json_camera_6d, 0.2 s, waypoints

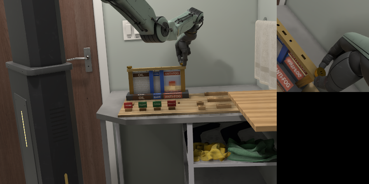R 232 -156 1697, 8 97 23, -25 -20 95, 10, tips 19 35 149, 22 75 150, 8 54 84, -13 50 75. Base. Camera 444, -7 -97 -23
{"arm": {"position": [0.232, -0.156, 1.697], "rotation": [-0.965, 0.130, -0.227, -0.250, -0.201, 0.947], "gripper": 0.010, "thumb": [0.019, 0.035, 0.149], "index": [0.022, 0.075, 0.150], "middle": [0.008, 0.054, 0.084], "ring": [-0.013, 0.050, 0.075]}, "base": [0.000, 0.000, 0.000]}

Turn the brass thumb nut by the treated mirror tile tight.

{"arm": {"position": [0.231, -0.158, 1.697], "rotation": [-0.967, 0.115, -0.228, -0.247, -0.195, 0.949], "gripper": 0.016, "thumb": [0.016, 0.032, 0.149], "index": [0.025, 0.080, 0.150], "middle": [0.008, 0.054, 0.083], "ring": [-0.013, 0.050, 0.075]}, "base": [0.000, 0.000, -0.001]}
